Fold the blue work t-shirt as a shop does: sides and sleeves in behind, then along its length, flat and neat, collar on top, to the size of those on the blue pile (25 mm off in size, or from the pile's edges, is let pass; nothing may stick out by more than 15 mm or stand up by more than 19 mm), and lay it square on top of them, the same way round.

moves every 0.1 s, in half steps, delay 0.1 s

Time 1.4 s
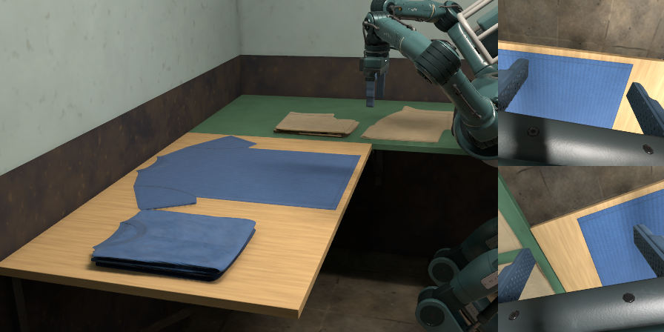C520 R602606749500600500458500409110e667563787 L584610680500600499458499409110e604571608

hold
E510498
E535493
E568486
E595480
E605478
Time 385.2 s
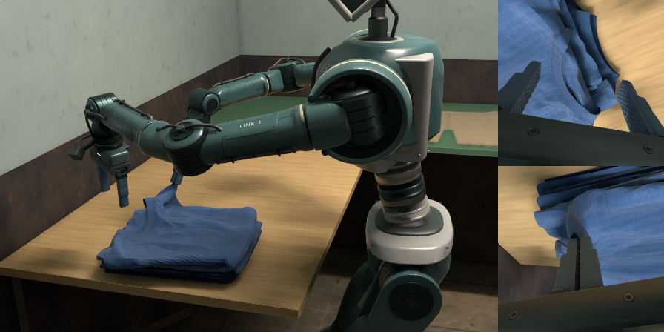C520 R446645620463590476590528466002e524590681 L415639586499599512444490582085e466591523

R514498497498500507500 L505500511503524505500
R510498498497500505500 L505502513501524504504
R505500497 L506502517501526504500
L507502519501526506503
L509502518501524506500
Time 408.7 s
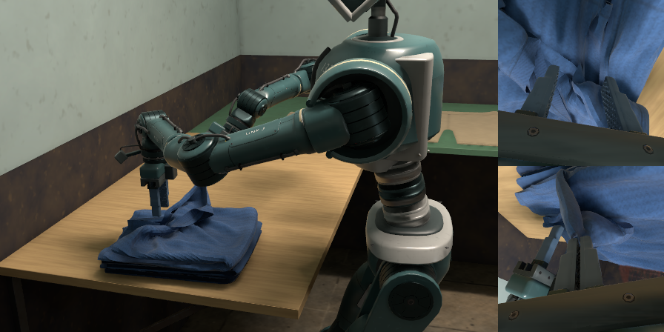C520 R465640612445578472580542458002e541592689 L441655601500600501523499597048e471600531

L516514498
L510518500500502500500
L506522500
L504522499
L502516500
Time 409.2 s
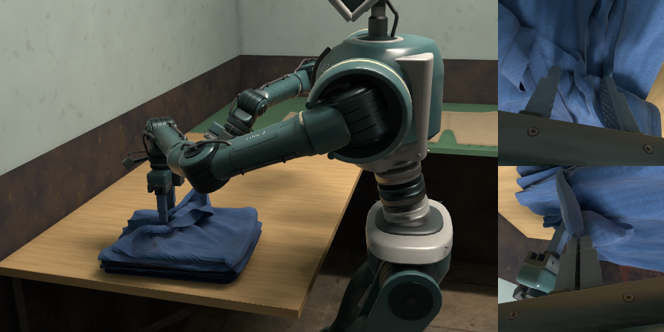C520 R465640612445578472580542458002e541592689 L443660601500600500525500597044e472603531

L500510500500500500497
hold
hold
hold
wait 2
L500500498498500500492
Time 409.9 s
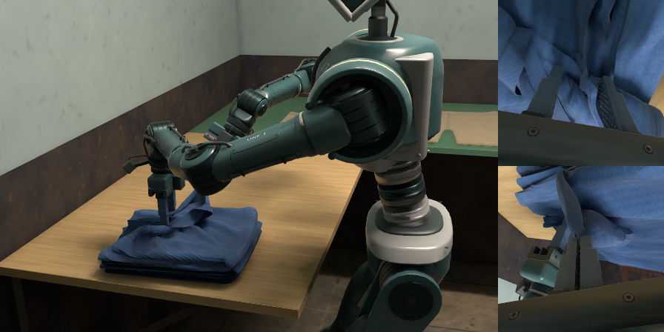C520 R465640612445578472580542458002e541592689 L444661601500600501525499597041e473604531

L499498496498498500484
hold
L500498498500500500497
hold
hold
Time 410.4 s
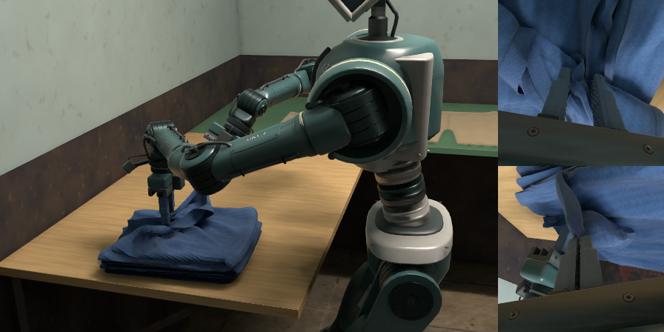C520 R465640612445578472580542458002e541592689 L443661600500600500524500597024e472603530

L500500500500500500490
L500500500500500500490
hold
L500502500500500500503
L500502500500500500493
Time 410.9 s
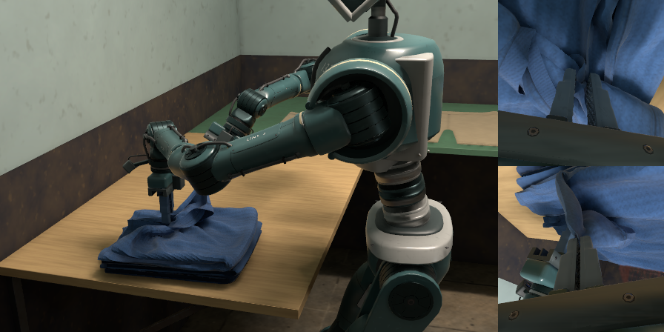C520 R465640612445578472580542458002e541592689 L443661600500600500524500597014e472603530

L502500500500500500492
hold
L500500498
L500500498500500500503
L500500498500500500495
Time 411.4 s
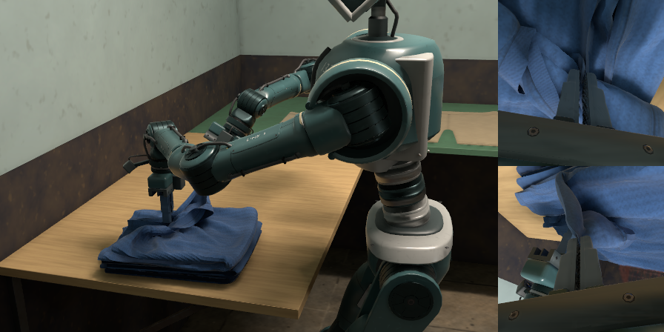C520 R465640612445578472580542458002e541592689 L444661600500600500524500597008e472603530

hold
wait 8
R498500500 L498500499
R496502499 L495498497
R494506500 L493496496
R492508500500500498500 L492494494
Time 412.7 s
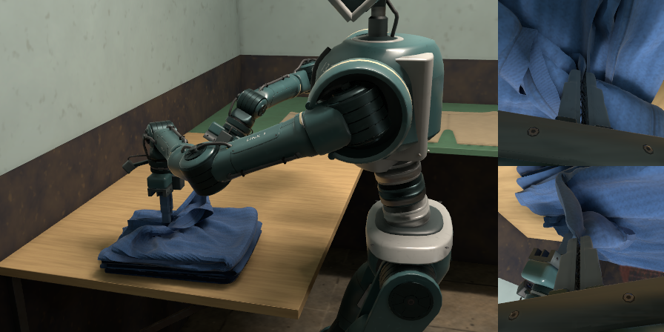C520 R464640612444578472580542458002e541592688 L443660600500600500524500597003e472603530

R490510500 L492494492
R488510501501500498500 L489496490
R487510499501498498500 L489498490
R487510499500498498500 L489498490
R490510500500500498500 L489500490
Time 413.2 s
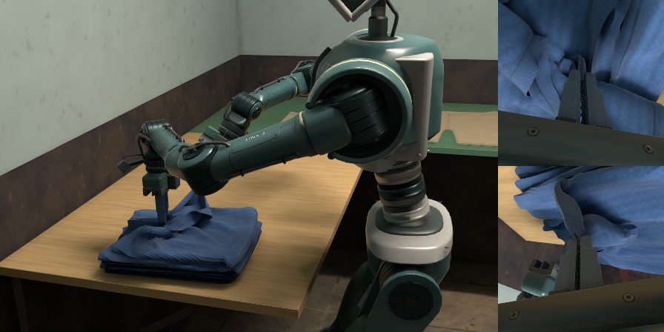C520 R462642612446579472582541459002e538593687 L441659597500600500524500597003e471603528

R488510501500500498500 L489502490
R487510499500500498500 L489502488
R487512499500500498500 L487504489
R490512500499498496500 L487506491
R490510500 L489506490
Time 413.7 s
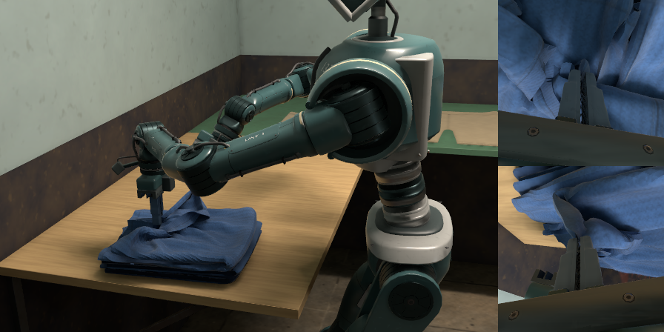C520 R458645612448580471583538459002e536594686 L437660594500600500524500597003e471602527

R490508500 L491506490
R490508500500500498500 L492506492
R492508500 L493506496
R494504500 L495504497
hold
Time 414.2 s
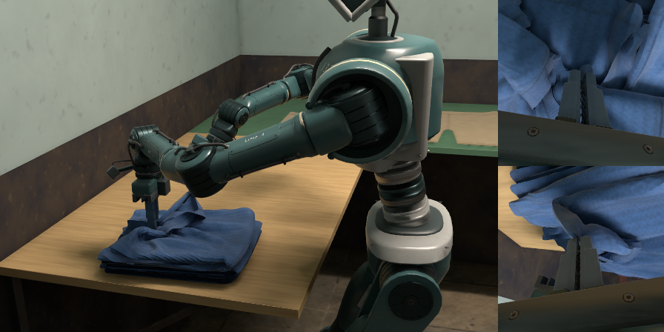C520 R456648612450581470584536459002e534595685 L435661593500600500524500597003e471603526

hold
R500500500
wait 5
L500502498
L497506497
L497510495500502500510
L497510495500502500506
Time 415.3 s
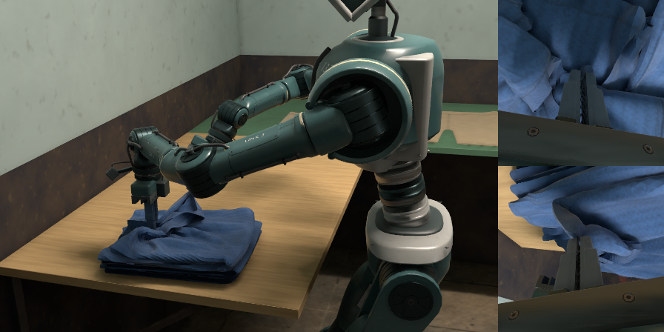C520 R455648612450581470584537459002e534595685 L435662592500600500524500597003e471603526

L495508497500500500511
hold
L498502500500500500508
L496496501
L494490501
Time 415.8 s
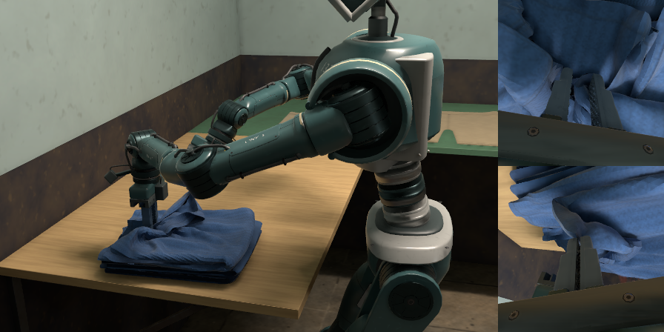C520 R455648612450581470584537459002e534595685 L434663591500600500525500597020e471603526

L491482504
L489478505500500500505
L484470504500498500500
L480462501502494500507
L475456498502486500500
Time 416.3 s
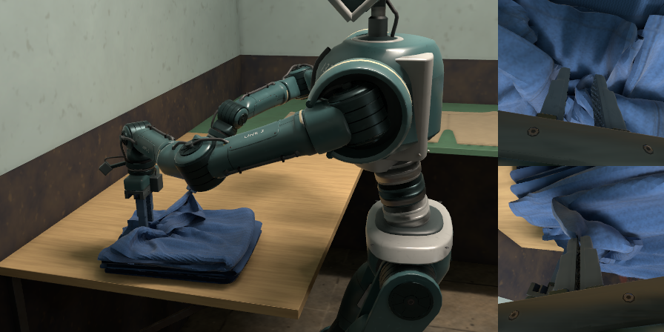C520 R455648612450581470584537459002e534595685 L430656592500600500523500597032e470599528

L476456494504478499508
L479458491503474497500e490474494
L480462486503472497508
L480468486504472499500
L484476485504472499506
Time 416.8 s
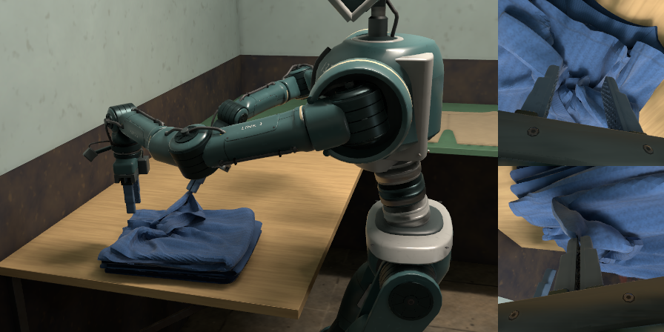C520 R455648612450581470584537459002e534595685 L425646590502600503502497600048e468594527

L488484484504472499500
L490490484501472498505
L492494485501472498500
L493494487501472498506
L492494485501472498500
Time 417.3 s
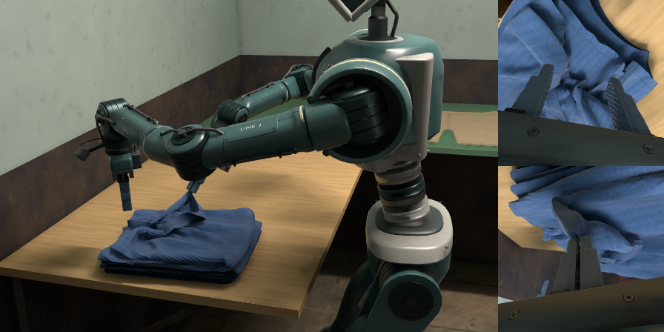C520 R455648612450581470584537459002e534595685 L422643586502600506476494597063e467593523

L492494485501472498505
L494496485501472498500
L495498487501472498505
L495498487501472498500
L495498487501474498503
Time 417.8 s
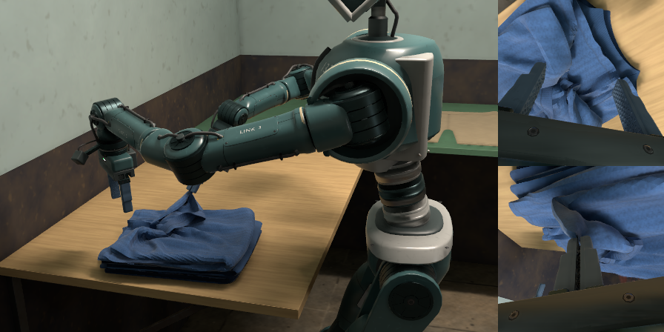C520 R455648612450581470584537459002e534595685 L420642582502600508451494587075e466594520

L495500489501476498500
L496500493501480498500
L499500494501486498500
L499500494502490500500
hold
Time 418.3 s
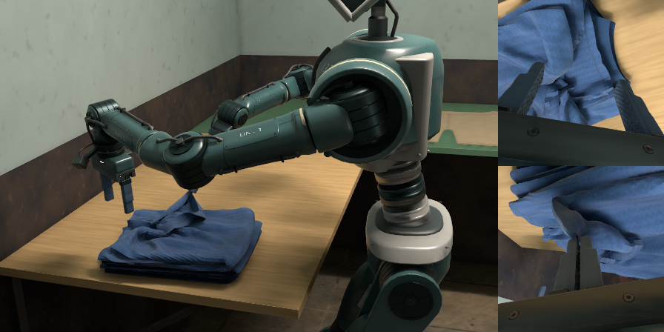C520 R455648612450581470584537459002e534595685 L419641580503599511435494576078e466595517

L500500500500498500503
hold
hold
hold
L500498500500502500503
L500498500500502500503
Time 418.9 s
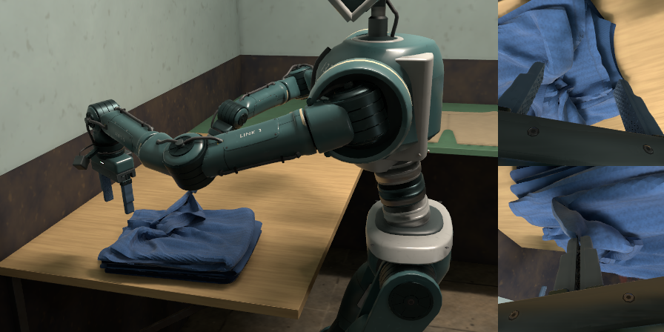C520 R455648612450581470584537459002e534595685 L419641580503599511434494575079e466595517

L500500500
hold
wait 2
R496500501501498498500 L500500500500496500500
R491500504503498495500 L500500500500494500500
R483502506504498493500 L498500499500492498500
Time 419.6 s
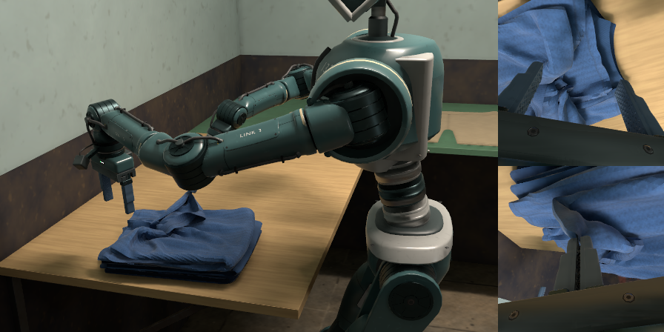C520 R455648612452582470585535461002e533594684 L419641580502599511433494574081e466595517

R480502509504498491500 L497502497500488498500
R475502508505496488500 L498502499500484498500
R471502509505494486500 L500502498500484498503
R468504512507496486500 L500500498500482498500
R467504514507496486500 L497500497500482498500
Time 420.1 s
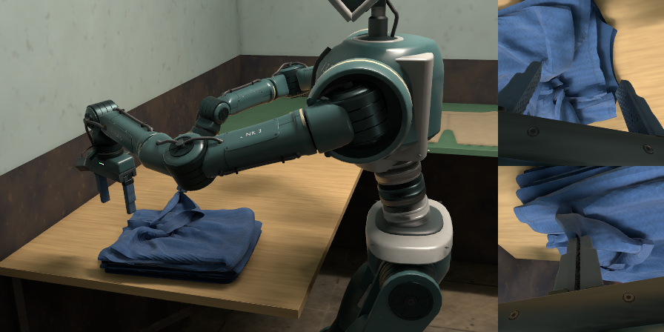C520 R449649614461588472589528465002e527593681 L418642579503599511425495566084e466595517

R468504512507494486500 L497502497500482498500
R467502510507494486500 L499502496498482499500
R468502512507496486500 L500502498498482499500
R468504512507498486500 L500500498500482498503
R468508512507496488500 L497502497500482498500
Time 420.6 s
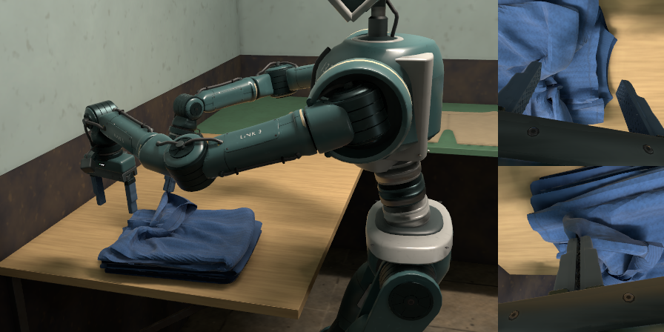C520 R439650618476594477594517471002e515591673 L418642578503599510414497550086e466596517

R466510513509496487500 L497502497500482498500
R467512514509498485500 L500502498500482498500e499496494
R468512514507498486500 L500500498500482498500
R468514512507498486500 L497500497500482500500
R470516512509498487500 L497500497500484500503
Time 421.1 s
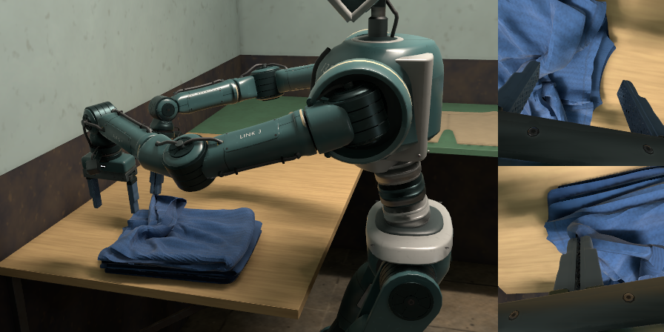C520 R431652621487598482596508474002e508590664 L417642578503599510407499536087e466596517

R476518510508498490500 L497502497500486498500
R482518509506498490500 L500502498500486498500
R485516508504500493500 L500500500500490498500
R489512505505500495500 L500500498500494500500
L500500500500496500500
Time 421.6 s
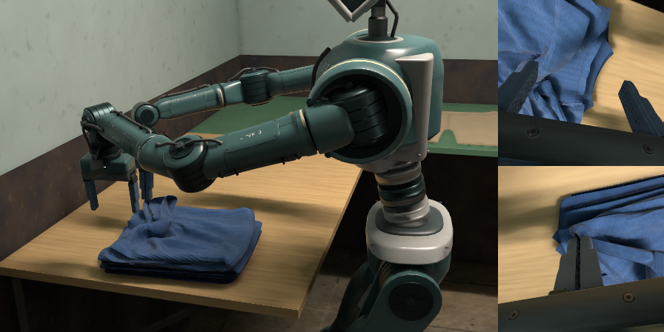C520 R426657623497599488597500476002e499591650 L417642577503599510403500525090e466596516

R498502500
hold
hold
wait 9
R498502500500500498500
R498506500499498496500
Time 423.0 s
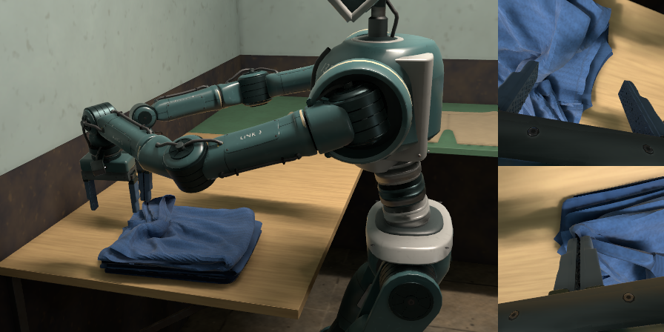C520 R425658623498599488597500476002e499591649 L417642577503599510403500524090e466596516

R498508499499498494500
R498510500498500492500
R498510499499500494500
R498508499499500496510
R500504500499500496508
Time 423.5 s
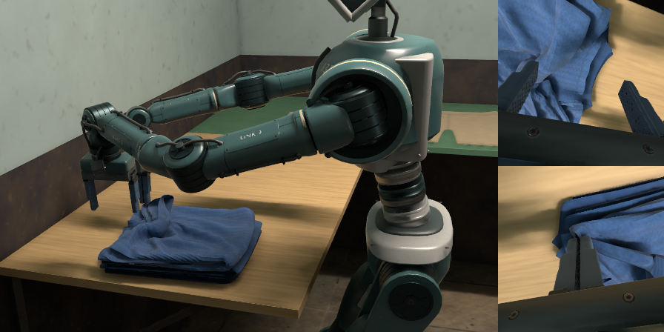C520 R425660623503599487597494477002e497591644 L417642577503599510403500524090e466596516

hold
hold
R498500500500500502512
R496498501
R496498501500500500500
